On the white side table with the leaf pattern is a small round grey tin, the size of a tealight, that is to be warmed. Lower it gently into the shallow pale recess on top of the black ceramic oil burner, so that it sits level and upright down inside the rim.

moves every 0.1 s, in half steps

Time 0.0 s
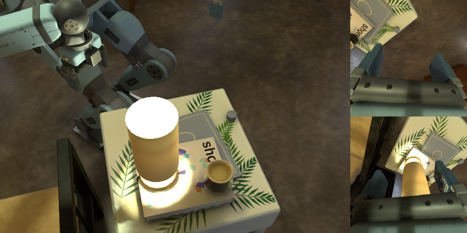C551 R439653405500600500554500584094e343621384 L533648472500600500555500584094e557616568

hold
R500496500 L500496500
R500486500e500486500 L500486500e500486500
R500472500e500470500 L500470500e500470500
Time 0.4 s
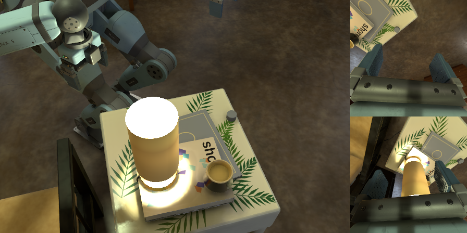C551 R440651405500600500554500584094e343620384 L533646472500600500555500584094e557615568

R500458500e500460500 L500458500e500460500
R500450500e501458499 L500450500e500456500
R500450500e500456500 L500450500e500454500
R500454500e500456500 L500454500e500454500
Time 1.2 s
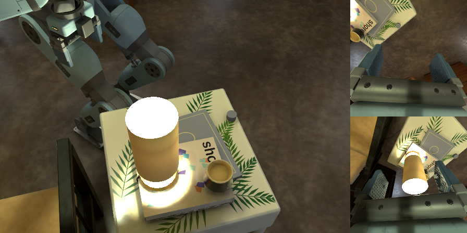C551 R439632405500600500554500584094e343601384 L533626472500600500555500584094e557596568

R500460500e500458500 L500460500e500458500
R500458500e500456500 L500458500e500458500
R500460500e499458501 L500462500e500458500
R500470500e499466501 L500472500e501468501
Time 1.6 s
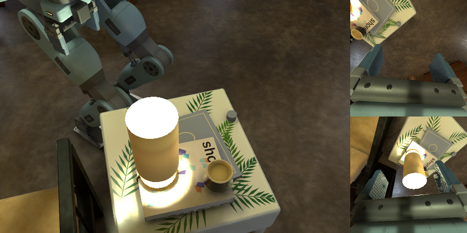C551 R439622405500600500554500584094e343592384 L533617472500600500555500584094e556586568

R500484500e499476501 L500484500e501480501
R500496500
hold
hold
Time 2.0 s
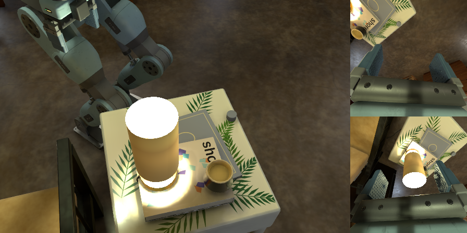C551 R439621405500600500554500584094e343589384 L533616472500600500555500584094e557584568

hold
R501498501
R511500503499502499500
R525502510499504499500
R547504519496506496500
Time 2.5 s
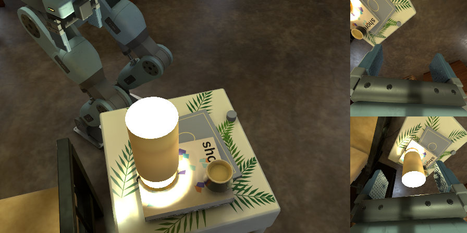C551 R442621406501600499556500583094e345588383 L533615472500600500555500584094e557584568

R570506526496510493500
R585514533495514491500
R595522538493514490500
R597530541491514490500
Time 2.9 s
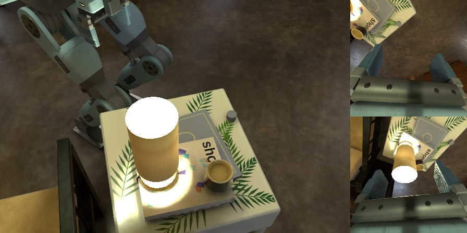C551 R460624413506600495563500578094e364587379 L533615472500600500555500584094e557584568

R596536539491516490500
R592544538491516490500
R589550538492516491500e602504501
R586556538492516491500
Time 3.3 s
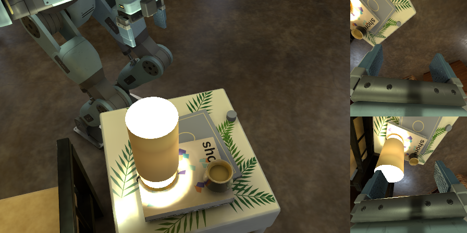C551 R480633421512598487572501569094e388588378 L533615472500600500555500584094e557584568

R583558535491516490500
R579564533491514490500
R576568533489514491500
R574572533490516493500
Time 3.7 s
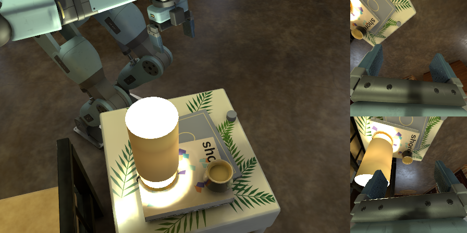C551 R496645428516597479579500562094e409593382 L533615472500600500555500584094e557584568

R572574531490516493500e585532530
R570576528489514491500e581532535
R567580528488514492470e579538539
R563584527489516494500e575548543
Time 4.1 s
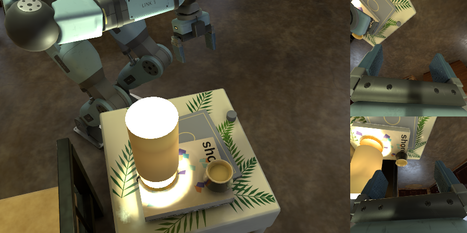C551 R511661435518594470585500552094e428601389 L533615472500600500555500584094e557583568

R561584525489516494500e570550547
R560586524488516492500e566550551
R556588522488514492500e566550557
R554590521487514495500e561552561
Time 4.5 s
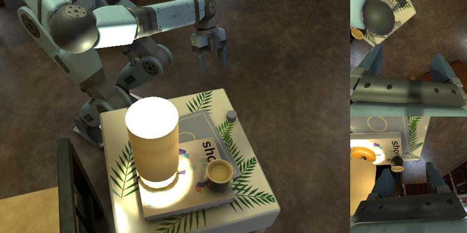C551 R525680441518590460591500541064e443612401 L533615472500600500555500584094e557584568

R553592519487516495500e558554566
R549592518487516495500e554554570
R546594515487514495500
R543596512487514495500
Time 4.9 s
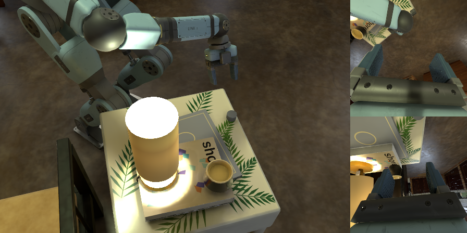C551 R538703446515585449596500529064e455625416 L533615472500600500555500584094e557584568

R541598509489516497500
R537598504489516497500e534558591
R531592501489514497500e530554592
R523576495489510497500e521548582
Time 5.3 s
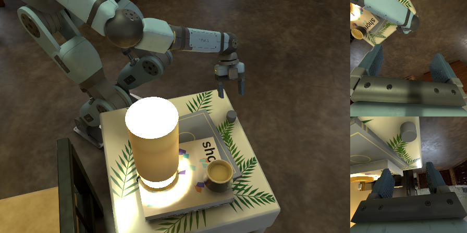C551 R546723447510580440599500517064e463638436 L533615472500600500555500584094e557584568

R515562489492508500500
R508542488494506500500 L500500500
R502526490
R500512492499502499500
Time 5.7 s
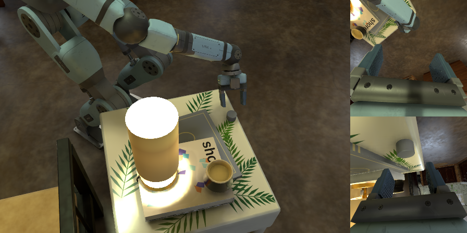C551 R548733446508577437599500513064e464645447 L533615472500600500555500584094e557584568

R499504496
hold
hold
R500508492
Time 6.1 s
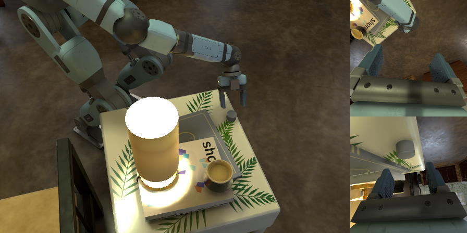C551 R548734445508577436599500512064e464645448 L533615472500600500555500584094e557584568

R501518486
R501530483
R501534483
R500528489
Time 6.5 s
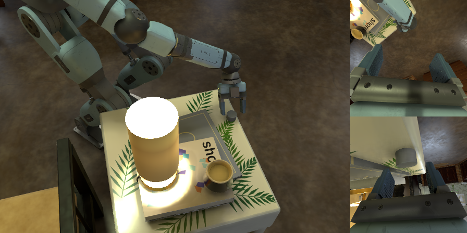C551 R548740441507577436599500512064e464648452 L533615472500600500555500584094e557584568

R500518494
R499510499
hold
hold
hold
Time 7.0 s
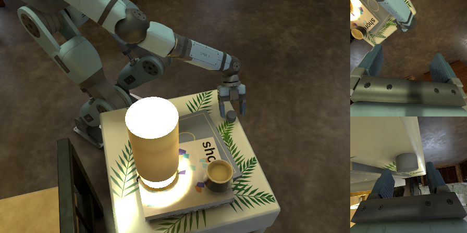C551 R548742441508577436599500512064e464650455 L533615472500600500555500584094e557584568

R500498500500500500471
hold
hold
hold
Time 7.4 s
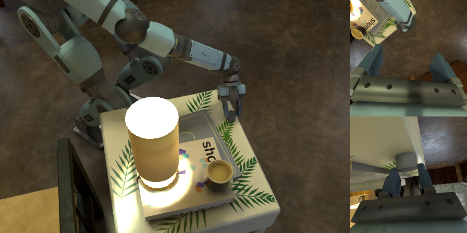C551 R548742441508577436599500512036e464650454 L533615472500600500555500584094e557584568

hold
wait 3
R500492497500500500497
R499478496500504500500
R496458490500508500500
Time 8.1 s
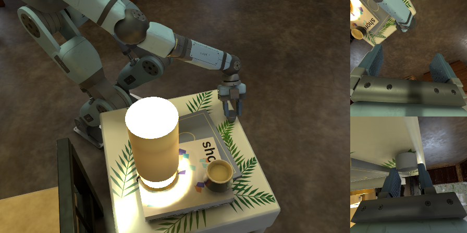C551 R548740440507577436599500511036e463649452 L533616472500600500555500584094e557584568

R494442481500510500500e502462443
R492428464500514500500
R485422451500518500500
R481424438500520500497
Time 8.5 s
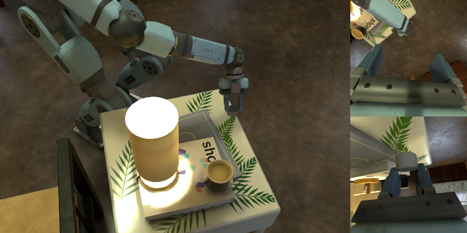C551 R546725433501577436600499501036e462640438 L533616472500600500555500584094e557584568

R480432428500518503497
R479440421500518503497e483460443
R478448417500518500497e482462445
R475456414500518500497e478472450
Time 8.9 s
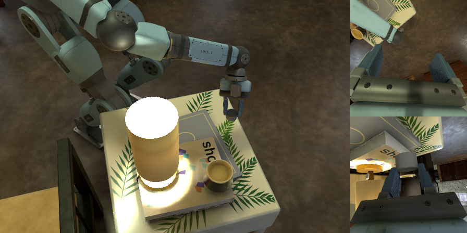C551 R541712417492577436599500487036e458631424 L533615472500600500555500584094e557584568

R474464413500518500497e476478457
R476470408500518500497e477482464
R474478407500518500497e480488469
R473486405499518501497e483492475
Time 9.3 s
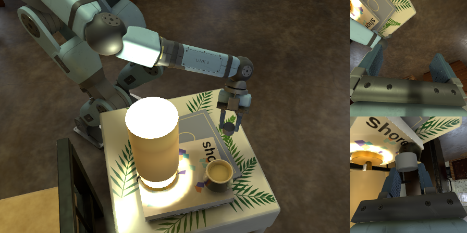C551 R536705397483577438596500474036e453628416 L533615472500600500555500584094e557584568

R474492407499518501497e485494484
R475498411500518500497e492502491
R479504418499516499497e497506500
R483512434499512499497e501510507
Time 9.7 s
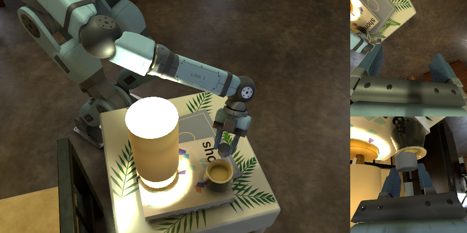C551 R530705377475577441592500461036e451628414 L533615472500600500555500584094e557584568

R487512450500508500497
R490510468500506500497
R495506483500504500497
R499504493500502500497
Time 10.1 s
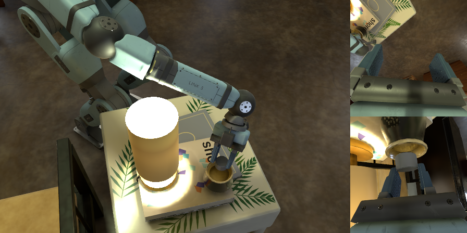C551 R528707369472577442590500456036e452630416 L533615472500600500555500584094e557584568

hold
hold
R500498500
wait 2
R497506494500500500497
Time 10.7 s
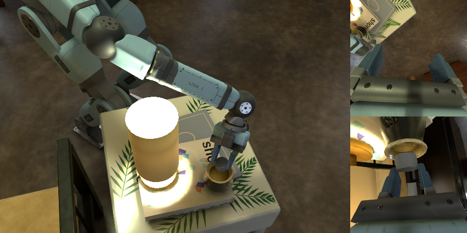C551 R528707369472577442590500456036e452630416 L533615472500600500555500584094e557584568

R495512491500500500497
R495518491500500500497
R496520493500500500497
R499520496500500500497
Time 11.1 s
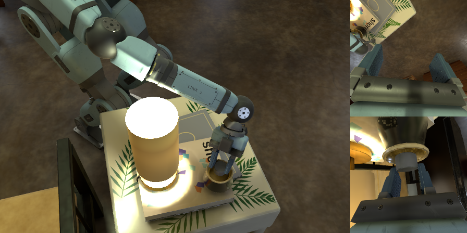C551 R527711367472577442590500456036e453632418 L533615472500600500555500584094e557584568

R499518499500500500497
R499514499500500500497
R500510500500498500497
R501506501500498500497
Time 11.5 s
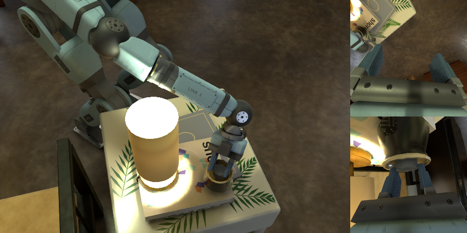C551 R527714366472577442590500456036e454634421 L533615472500600500555500584094e557584568

R500504500
R500502500
hold
hold
R500502500500500500510
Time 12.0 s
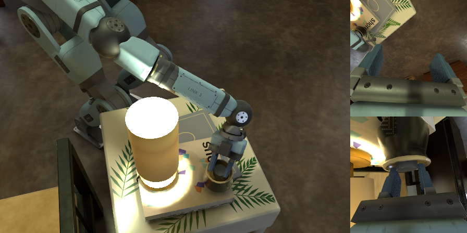C551 R527714366472577442590500456036e455635422 L533615472500600500555500584094e557584568

R500502500500500500505
hold
hold
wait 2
R500496500
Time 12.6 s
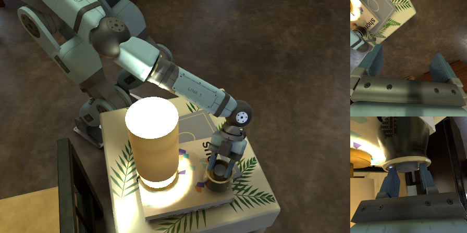C551 R527715366472577442590500457041e455635422 L533615472500600500555500584094e557584568

R500490500
R501478501
R503466506
R508454517
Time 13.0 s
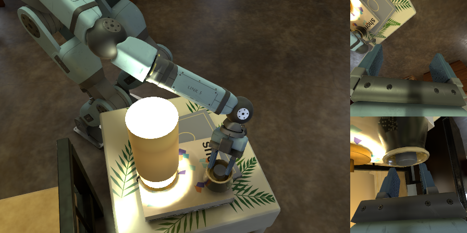C551 R527711367472577442590500457041e452632417 L533615472500600500555500584094e557584568

R516448532e498464477
R525450551500502500540
R533460568500502500540
R535474571500500500540
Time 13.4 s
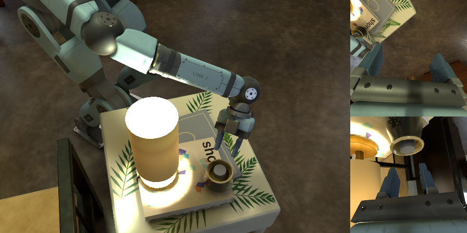C551 R532700378472577442590500456047e453626415 L533615472500600500555500584094e557584568

R530484559500500500540
R521492546501500501525
R514496530
R508498517500500500500
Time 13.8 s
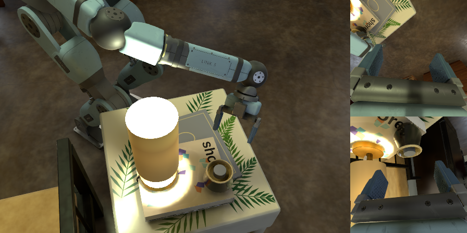C551 R537697388472577442590500456094e457626419 L533615472500600500555500584094e557584568

hold
R500500500
hold
hold
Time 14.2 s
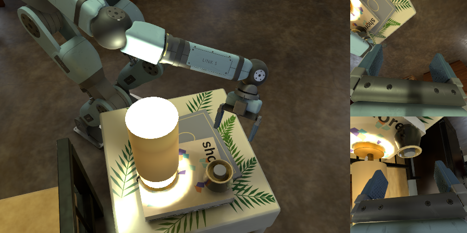C551 R538697389472577442590500456094e457626420 L533615472500600500555500584094e557584568

hold
hold
hold
hold
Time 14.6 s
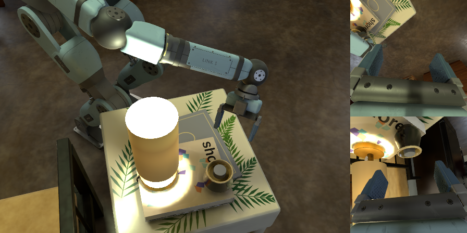C551 R538697389472577442590500456094e457626420 L533615472500600500555500584094e557584568

hold
hold
hold
hold
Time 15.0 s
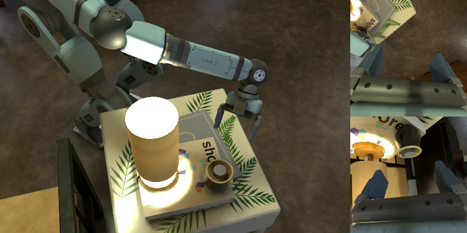C551 R538697389472577442590500456094e457626420 L533615472500600500555500584094e557584568

done
